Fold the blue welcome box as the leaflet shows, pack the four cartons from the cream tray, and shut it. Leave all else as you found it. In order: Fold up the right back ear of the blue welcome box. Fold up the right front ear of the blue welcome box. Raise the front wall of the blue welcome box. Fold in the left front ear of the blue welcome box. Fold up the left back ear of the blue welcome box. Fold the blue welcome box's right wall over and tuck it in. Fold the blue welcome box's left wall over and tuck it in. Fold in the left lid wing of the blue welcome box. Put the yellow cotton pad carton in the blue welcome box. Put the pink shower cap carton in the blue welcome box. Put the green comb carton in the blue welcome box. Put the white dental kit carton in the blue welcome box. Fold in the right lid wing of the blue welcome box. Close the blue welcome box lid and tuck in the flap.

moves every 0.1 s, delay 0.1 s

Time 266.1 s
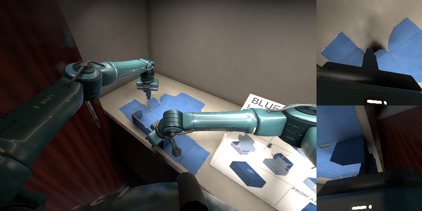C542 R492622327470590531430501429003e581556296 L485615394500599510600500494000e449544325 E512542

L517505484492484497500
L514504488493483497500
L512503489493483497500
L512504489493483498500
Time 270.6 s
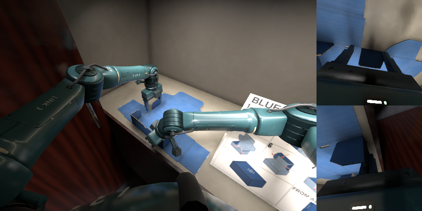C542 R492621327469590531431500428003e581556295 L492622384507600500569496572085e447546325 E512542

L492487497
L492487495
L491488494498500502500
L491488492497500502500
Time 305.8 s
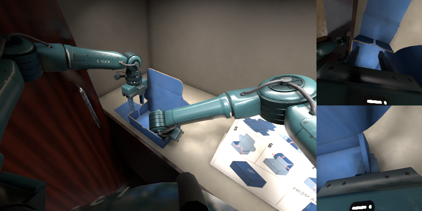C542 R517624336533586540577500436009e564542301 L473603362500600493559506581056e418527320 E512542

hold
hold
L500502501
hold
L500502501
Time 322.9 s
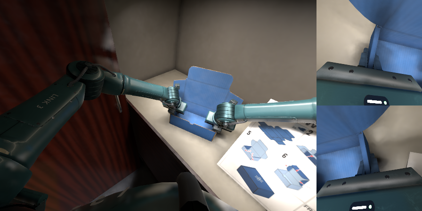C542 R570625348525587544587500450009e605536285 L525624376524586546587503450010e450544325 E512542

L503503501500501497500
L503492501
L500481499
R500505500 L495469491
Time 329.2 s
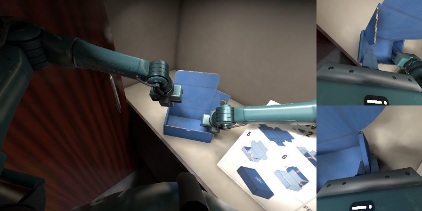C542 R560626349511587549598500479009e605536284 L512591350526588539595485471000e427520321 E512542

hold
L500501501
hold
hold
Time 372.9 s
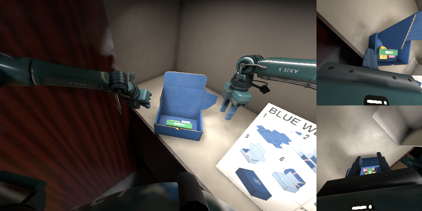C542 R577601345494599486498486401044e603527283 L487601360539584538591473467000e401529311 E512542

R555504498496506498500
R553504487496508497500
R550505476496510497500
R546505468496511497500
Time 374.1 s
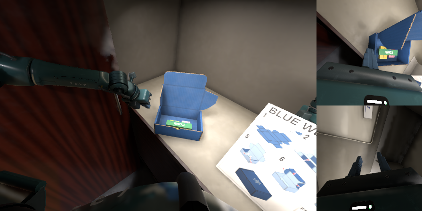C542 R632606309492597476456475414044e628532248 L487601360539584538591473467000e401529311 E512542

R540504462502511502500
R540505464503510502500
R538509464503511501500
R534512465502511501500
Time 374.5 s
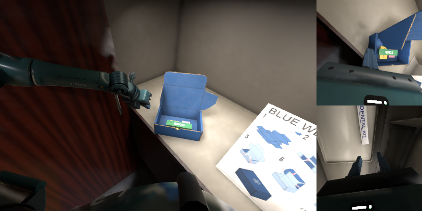C542 R649608293486597481443477421044e632536233 L487602360539584538591473467000e401529311 E512542

R529515469500510500500
R522516475499508499500
R511510486499505499500
hold
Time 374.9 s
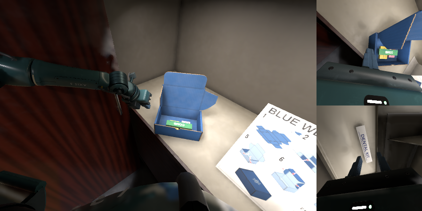C542 R660614281484597483433477430044e633538227 L487602360539584538591473467000e401529311 E512542

R500500500
hold
R500503501
R501514501500499500500
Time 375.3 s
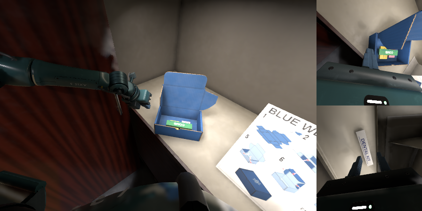C542 R660615281484597484432477430044e633539228 L487602360539584538591473467000e401529311 E512542

R502526501
R502528500500499499500
R500523500
R500519499
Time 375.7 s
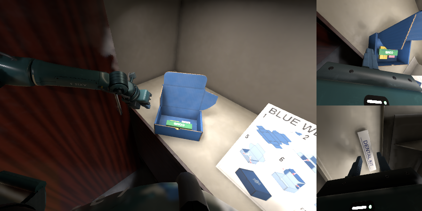C542 R661625280485597483433477429044e632541231 L487602360539584538591473467000e401529311 E512542

R500516500
R500510500
hold
hold
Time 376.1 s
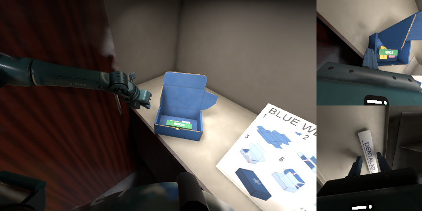C542 R661629281485598484433478429043e632542233 L487602360539584538591473467000e401529311 E512542

R500502500500500500496
hold
R499502499500500501496
R499502499500500501496
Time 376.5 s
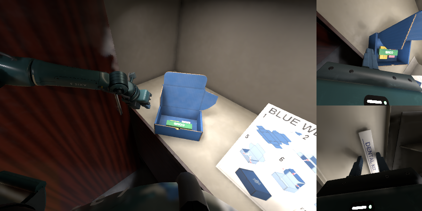C542 R661630281485598484433478429037e632542233 L487602360539584538591473467000e401529311 E512542

R499501499500500501496
R500501499500500500496
R500501499499500500496
R500501499499500500496
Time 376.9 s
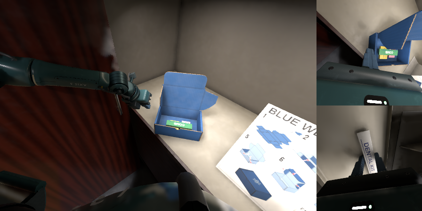C542 R661630281485598484433478429030e632542233 L487602360539584538591473467000e401529311 E512542

hold
R500501499500500500496
R500501499500500500496
R500501499500500501505
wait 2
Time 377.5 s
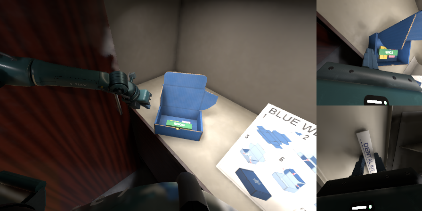C542 R661630280485598484433478429029e632542233 L487602360539584538591473467000e401529311 E512542

R496489504500499499500
R492478509501497497500
R485472519502493494500
R478472528502489492500
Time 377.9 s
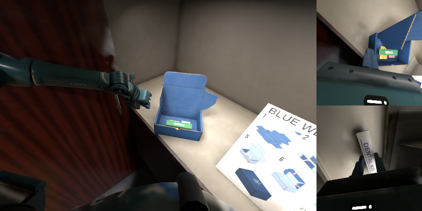C542 R657623285490598485436482425029e633540230 L487602360539584538591473467000e401529311 E512542

R473473536502486490500
R471477538502486489500
R469480540501486488500
R469482541501486489500e494488530
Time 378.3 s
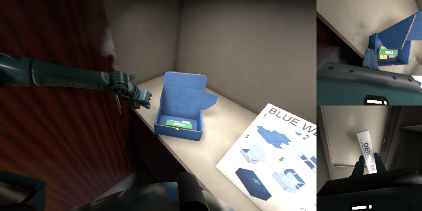C542 R645612301509599487451494413029e632536236 L487602360539584538591473467000e401529311 E512542

R469484542501487490500e491485535
R468485543501487491500e488487540
R468487543500488492500
R468490543500489494500
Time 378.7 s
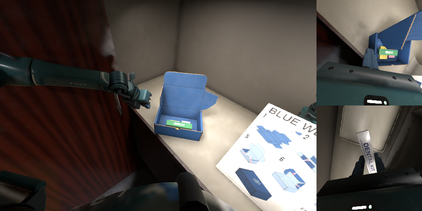C542 R633606317523597491466499406029e629531247 L487601360539584538591473467000e401529311 E512542

R468491544500489495500
R467492544500489496500
R466493544500489497500
R463494543500490497500
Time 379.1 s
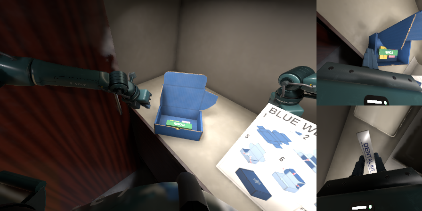C542 R618602338531595495484501401029e617529269 L487601360539584538591473467000e401529311 E512542

R459495537501491498500
R454495530502491498500
R450494519503493499500
R446494509504495500500e481491515
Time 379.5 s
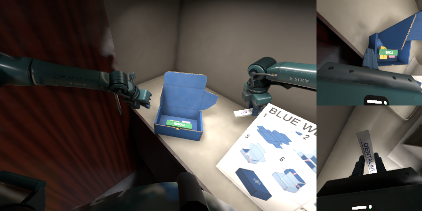C542 R598600350534594501496503400029e606529281 L487601360539584538591473467000e401529311 E512542

R446494498505496501500
R446495490505498501500
R446496486504500503500
R445497486503501504500
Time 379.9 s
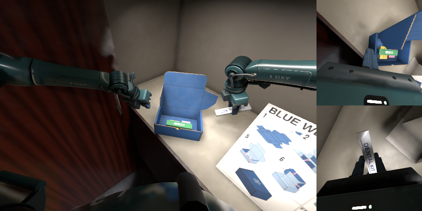C542 R575598348532594509499510401029e601525284 L487601360539584538591473467000e401529311 E512542

R444499489502502506500
R444500494501503507500
R442502500500505509500
R442504506498507511500
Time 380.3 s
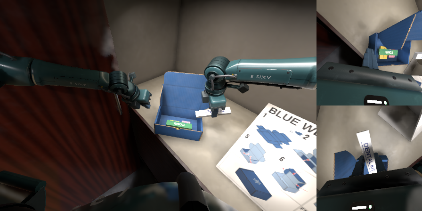C542 R551598345523597510493512401029e592525290 L487601360539584538591473467000e401529311 E512542

R443508510496508513500
R446511513494508514500
R460517511495505511500
R476523507497503508500
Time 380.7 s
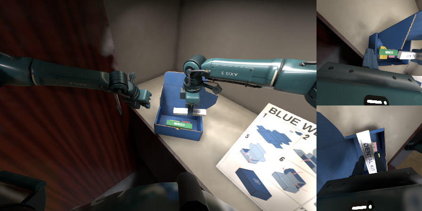C542 R529603349506600501481502402029e579533297 L487601360539584538591473467000e401529311 E512542

R489527504498502506500
R496527502498501504500
R498528501498500502500
R499528500499500501500
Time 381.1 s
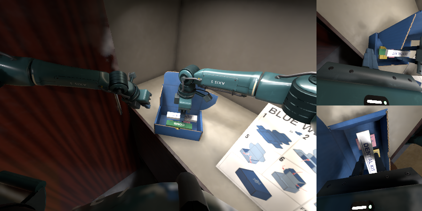C542 R526614350500600497479497402029e576541298 L487601360539584538591473467000e401529311 E512542

R500526500
R501520500
R500512500
hold
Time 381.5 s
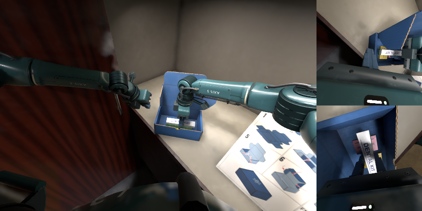C542 R526623350499600497480497402029e575546298 L487601360539584538591473467000e401529311 E512542

hold
hold
R500501500500500500511 L500500500500500500528
R500499500
R501488499500499500500e504490499
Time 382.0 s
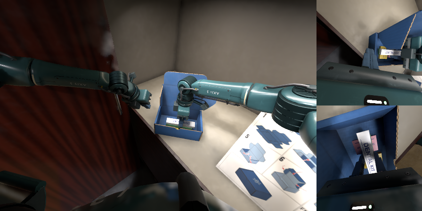C542 R526623350499600497480497402038e575546298 L487601360539584538591473467008e401529311 E512542

R504476497501497501500e511483498 L501501499501499501500
R509469492502492502500e520478495 L508505493505497505500
R514469487503487502500e528481491 L515509487509494510500
R518474486503483503500e532484487 L520509484512492512500
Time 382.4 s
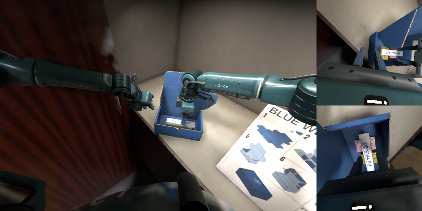C542 R528612348498600499488499401040e580539297 L489602358533584543593479469028e403529312 E512542

R521482486504482503500 L520509486513491512500
R524486488504483504500 L517514494510493509500
R528487490504483504500 L513520504506496506500
R532489494504483504500 L507523512503498503500
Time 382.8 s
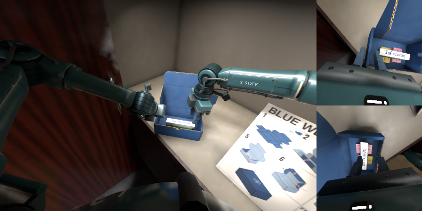C542 R539604342492600504516506401040e597534289 L497609355515579559597499478028e421532321 E512542

R535491499505483504500 L504523515
R537493506505483505500 L503520515
R535496510504484504500 L503518513500500500500
R523498508502489502500 L502511508
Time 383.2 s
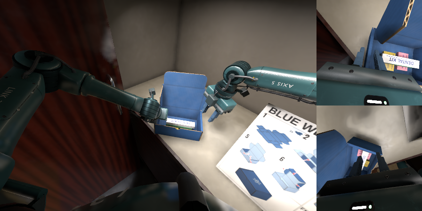C542 R554601344484598508539514409040e609535280 L498618361513579560598500479028e426538323 E512542

R509500503 L501504503
hold
hold
hold
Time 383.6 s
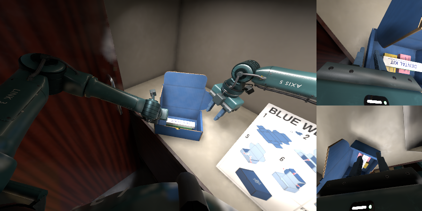C542 R557601344484598508542514411040e609536279 L499619362513579560598500478028e426539323 E512542

hold
L499499500
hold
L500499499
hold
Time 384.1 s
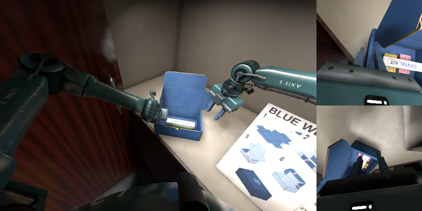C542 R557601344484598508542514411040e609536279 L499619362513579560598500478028e426538323 E512542

hold
hold
R516498509502493502460 L500501501500500500472
R531497519504486504500 L501502501
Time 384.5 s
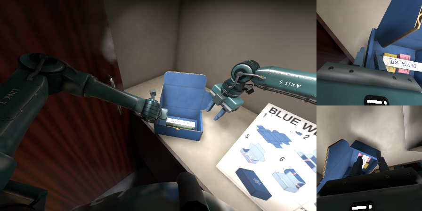C542 R559601346483598508545516412035e610536279 L499618362513579560598500479026e426539323 E512542

R538499525505483505500
R533502527505482504500
R525502531505482504500
R516503534505482504500
